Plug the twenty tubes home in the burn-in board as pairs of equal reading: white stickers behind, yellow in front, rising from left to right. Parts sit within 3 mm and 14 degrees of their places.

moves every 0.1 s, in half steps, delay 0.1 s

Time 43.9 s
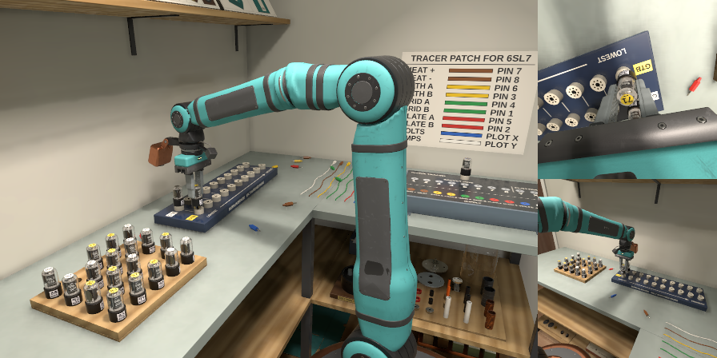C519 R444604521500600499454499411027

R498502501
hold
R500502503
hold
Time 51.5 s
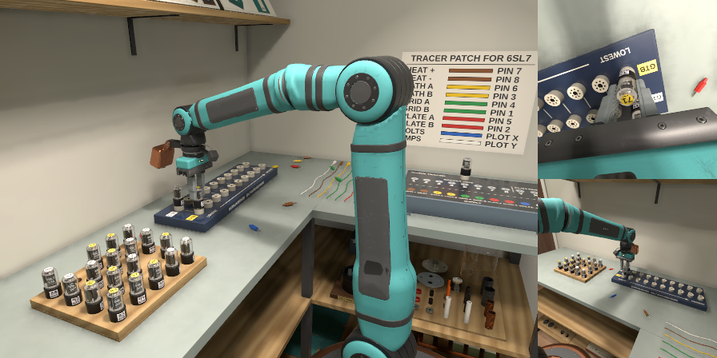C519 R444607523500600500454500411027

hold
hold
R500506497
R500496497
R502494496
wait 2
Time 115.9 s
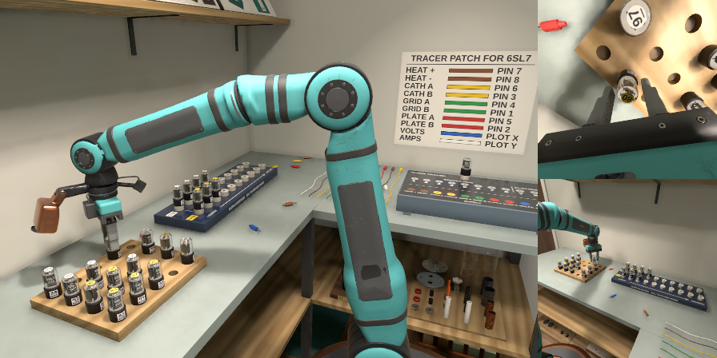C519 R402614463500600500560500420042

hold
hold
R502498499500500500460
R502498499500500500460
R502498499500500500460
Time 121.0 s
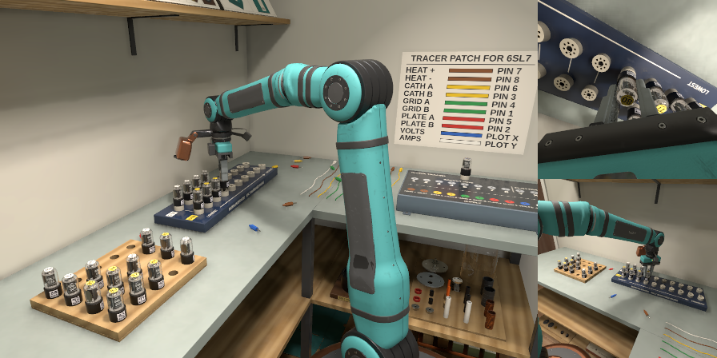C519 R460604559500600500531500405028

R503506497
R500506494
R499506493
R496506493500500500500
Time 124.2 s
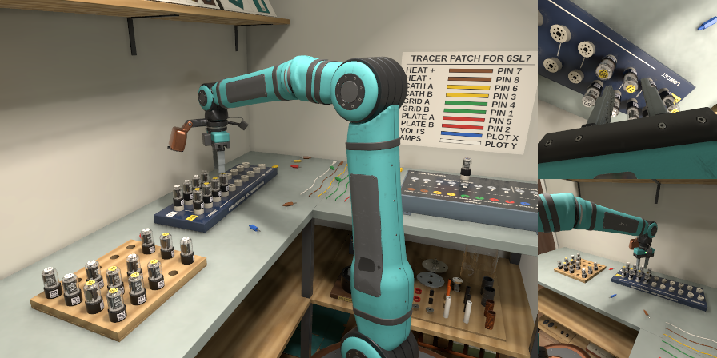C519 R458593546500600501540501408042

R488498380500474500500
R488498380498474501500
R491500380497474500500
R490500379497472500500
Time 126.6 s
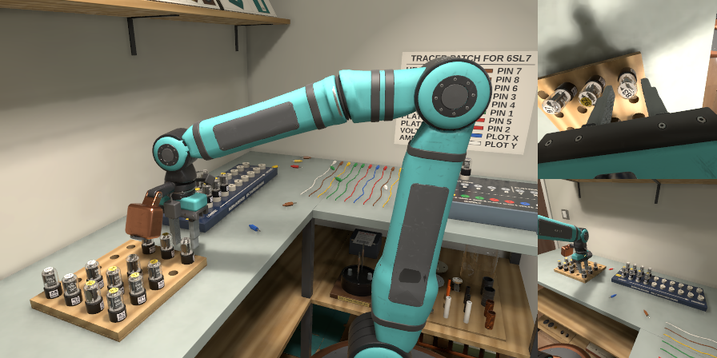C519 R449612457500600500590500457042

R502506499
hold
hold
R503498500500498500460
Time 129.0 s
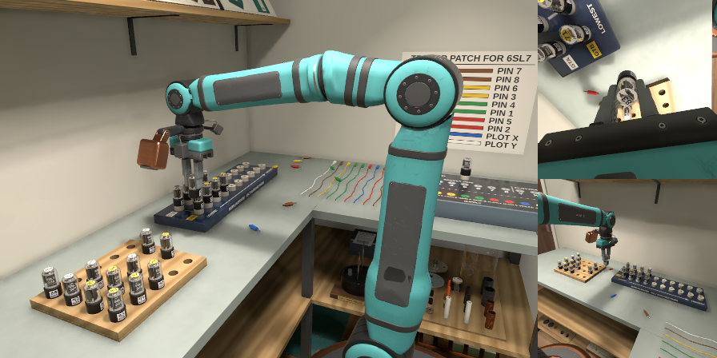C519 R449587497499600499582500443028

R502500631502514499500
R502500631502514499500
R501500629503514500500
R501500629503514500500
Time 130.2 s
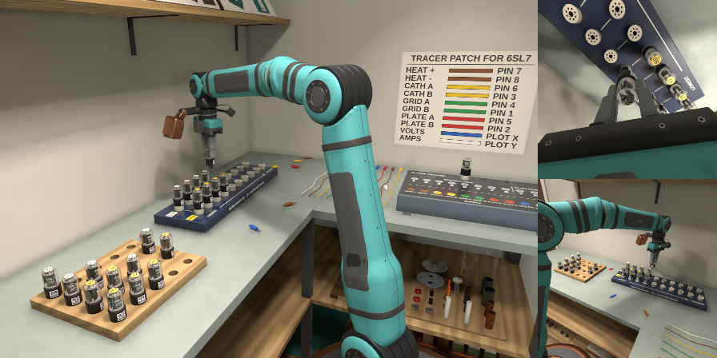C519 R448587570499600499563500422028

hold
R501496502
hold
hold
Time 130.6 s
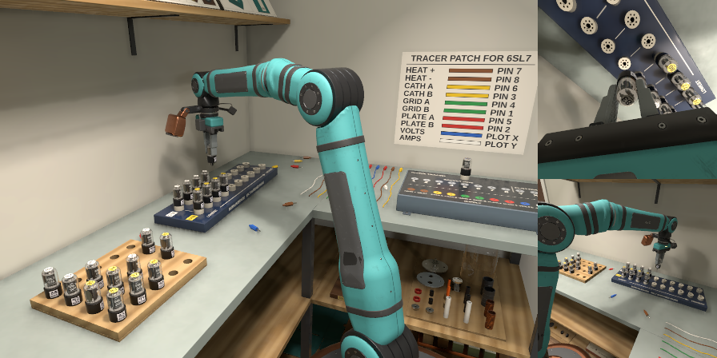C519 R448587576499600500561500421028

hold
hold
hold
R502496496
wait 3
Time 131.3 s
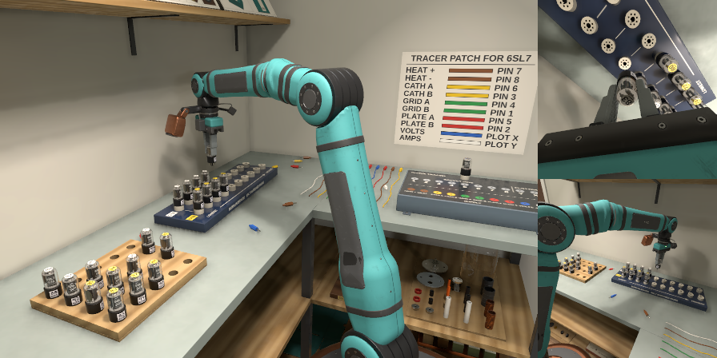C519 R448587576499600500561500421028

R501528502
R501558504
R501576507
R501566504
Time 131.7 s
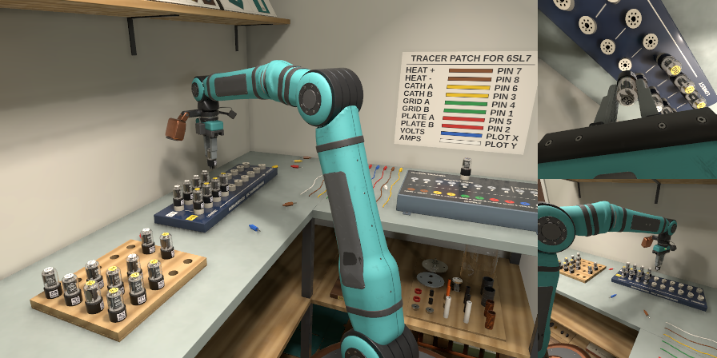C519 R448592577500600500561500421028

R501548502
R502532499
R504518502
R508510503
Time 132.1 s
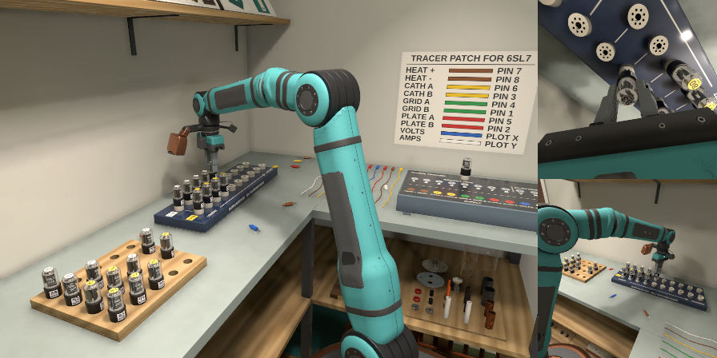C519 R448603578500600500561500421028

hold
hold
hold
R502508499
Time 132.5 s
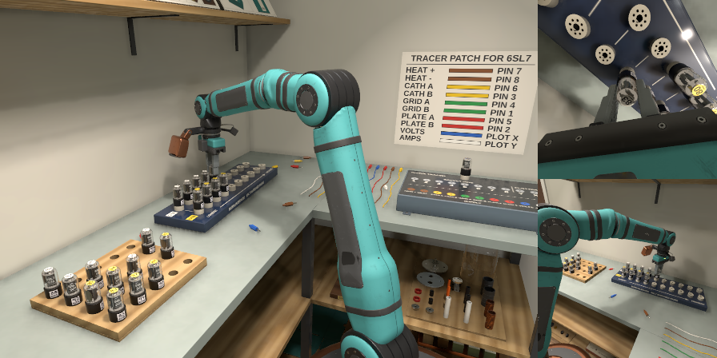C519 R448605578499600499561500421028

R499518496
R499524496
R502520496
R503520497
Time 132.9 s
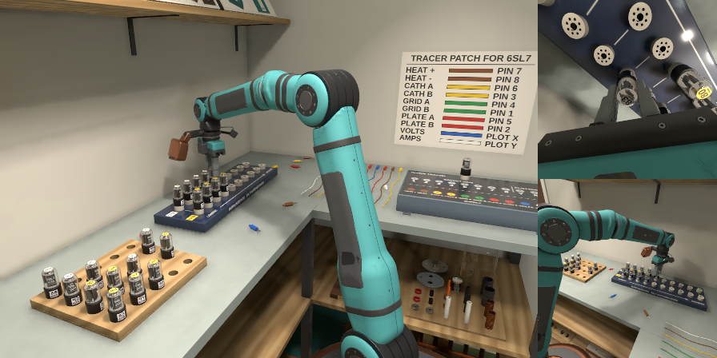C519 R448607578500600500561500421028

R503518497
R503506497
R503496497
R503492497
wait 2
R502494496500500500510
R502496496500500500514
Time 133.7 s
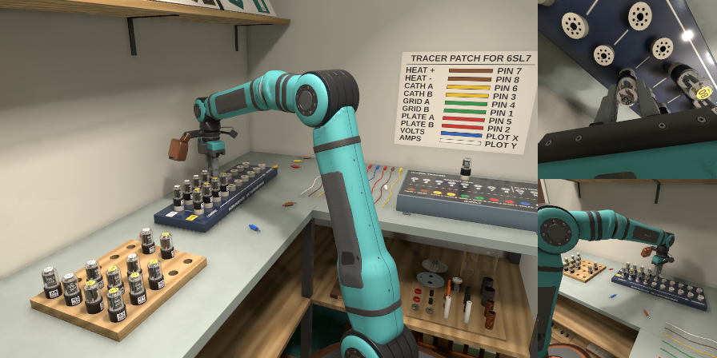C519 R448607578499600500561500421028

hold
R502494499
R502476499
R502454499
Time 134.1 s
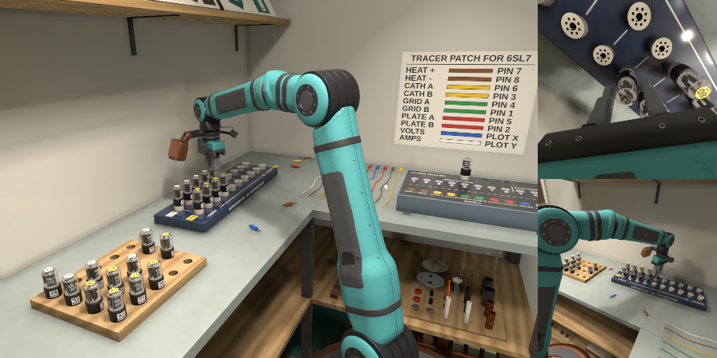C519 R448607578500600500561500421042

R502432499
R502424490
R495444451500502500500
R489472406500504500500
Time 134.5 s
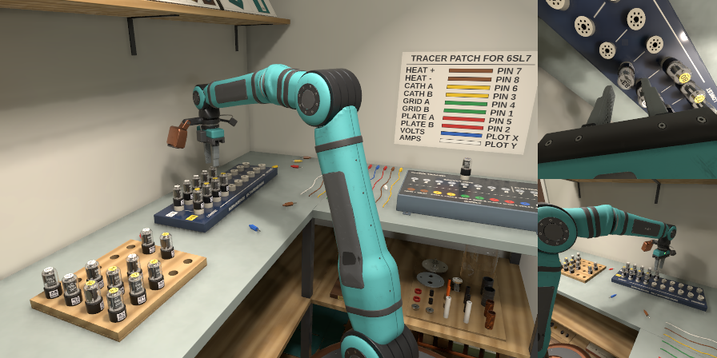C519 R448595577499600500561500421042

R484492376500504500500
R485496370500504500500
R485498370500506500500
R485498370
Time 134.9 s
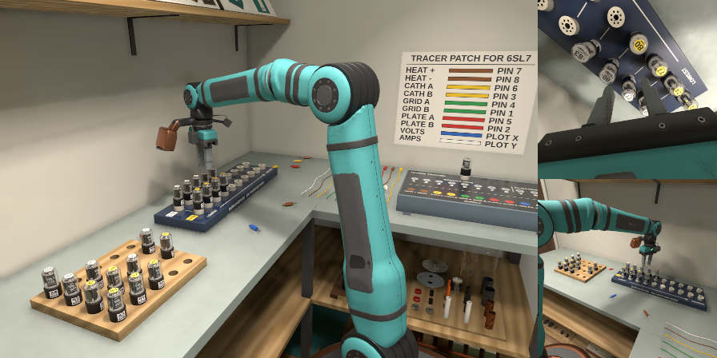C519 R445594555500600501559501419042

R485498370498506501500
R485498370498506501500
R485498370498506501500
R485496370498506501500
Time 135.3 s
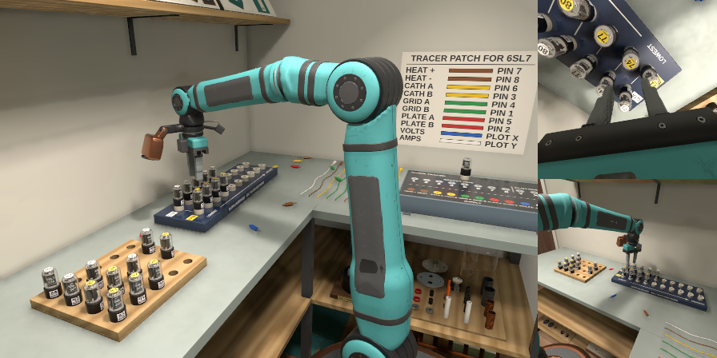C519 R442594530500600501555501417042

R485496370498506501500
R483498371
R482498370498504501500
R483498368497506500500
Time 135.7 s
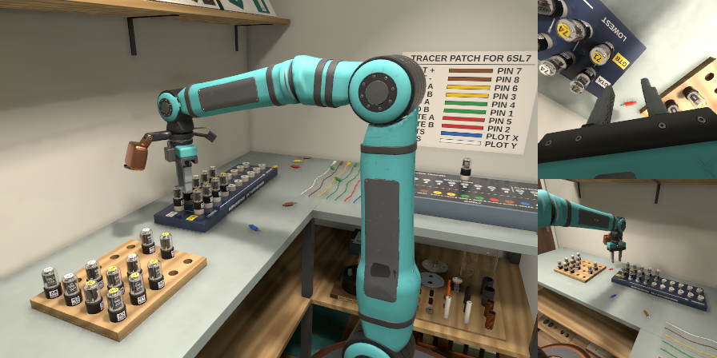C519 R439594506500600501553501415042

R485496370497506500500
R485498370498506501500
R483498371498506501500
R483498368498506501500
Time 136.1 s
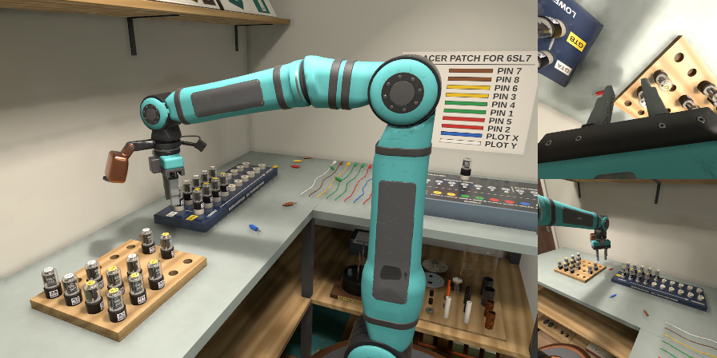C519 R436594481500600501549501413042

R482498370498506501500
R483496371498506501500
R483498371
R483500371497504500500
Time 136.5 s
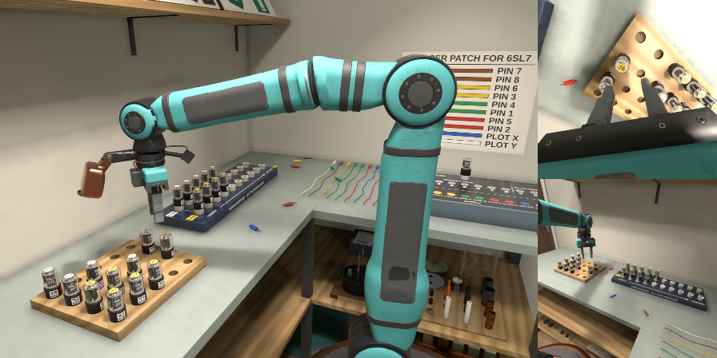C519 R432594457500600501546501411042

R483506371497506500500
R483512371497506500500
R483518371498506501500
R483522371498506501500
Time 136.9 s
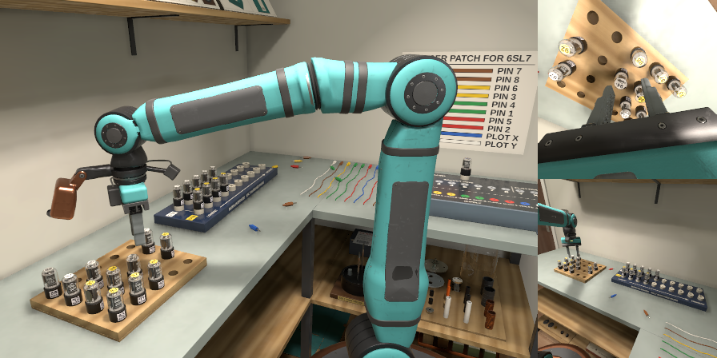C519 R429595432500600501543501410042

R485524373498506501500
R485522380497504500500
R489514414497504500500
R495508454
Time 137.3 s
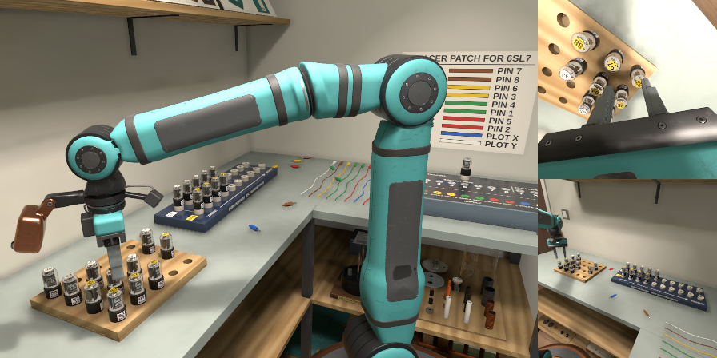C519 R426600409500600501540501408042

R498502486
R500498497
hold
hold
hold
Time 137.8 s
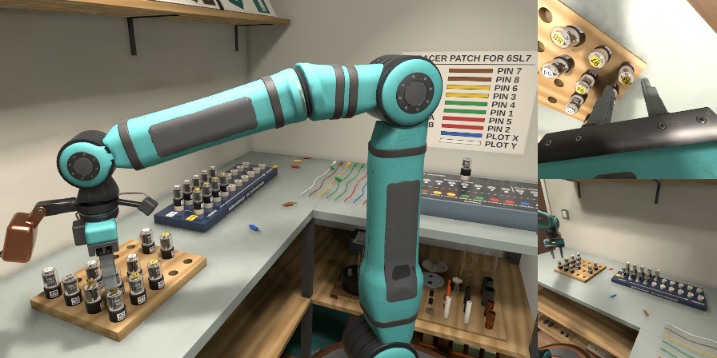C519 R425601405500600500539500408042

hold
hold
R503498503
hold
hold
R501498502
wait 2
R501528502
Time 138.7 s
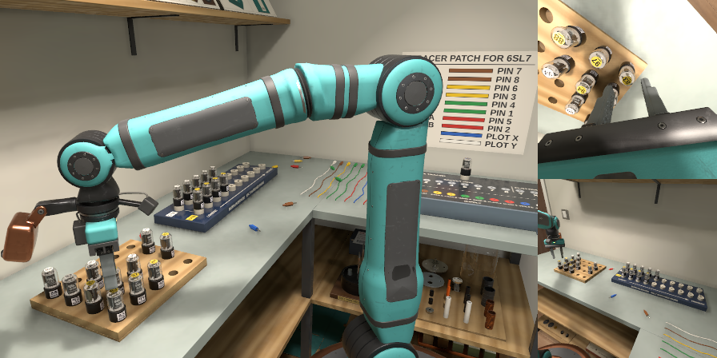C519 R425601406500600500539500408042

R501556502500498500500
R501568502
R501554502
R503536500
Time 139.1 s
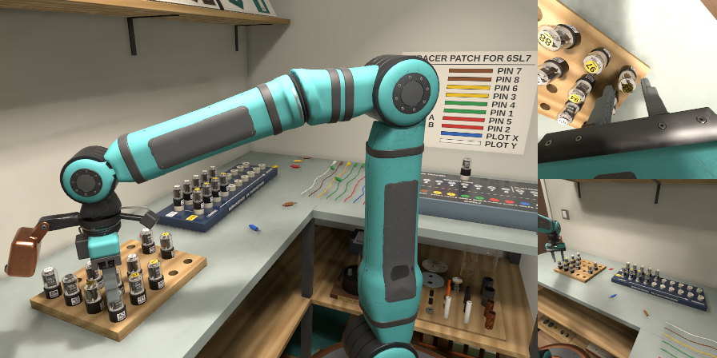C519 R425609406500600500539500408042

R500518500
R503506500
R501500502
R503498500501500502460
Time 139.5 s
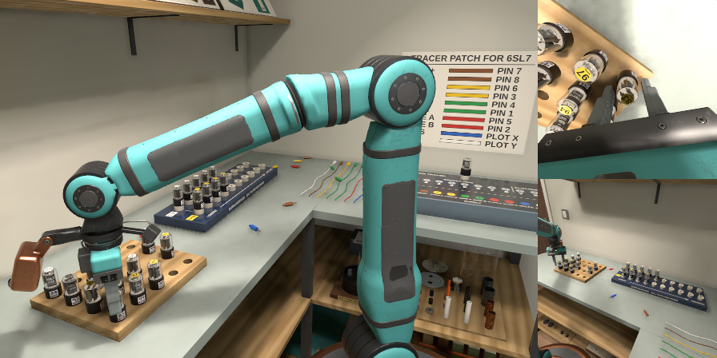C519 R425614406500600500539500408042

R500498500500500500460
R501496502500500500464
R501498502
hold
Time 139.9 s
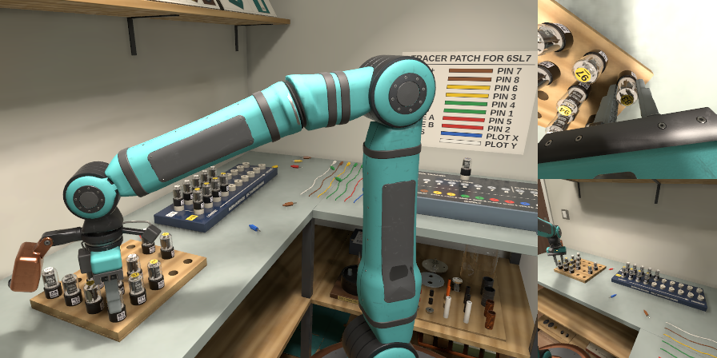C519 R425615406500600500539500408028

hold
hold
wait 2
R501470502
R501440502
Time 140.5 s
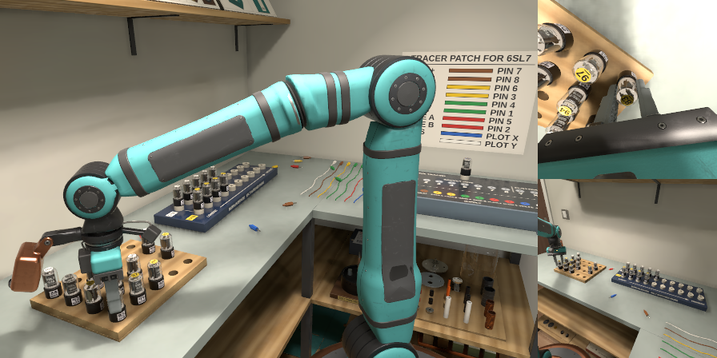C519 R425614406500600500539500408028

R503408500
R504394505
R509394529500498500500
R516408561500496500500
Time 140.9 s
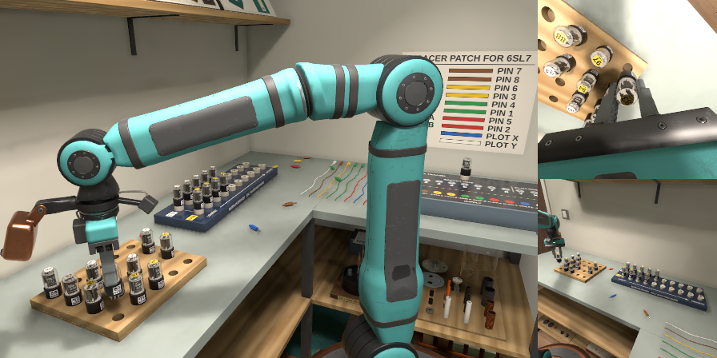C519 R425597406500600500540500408028

R524440591500494500500
R528470611500492500500
R531490624502492499500
R531496627502492499500
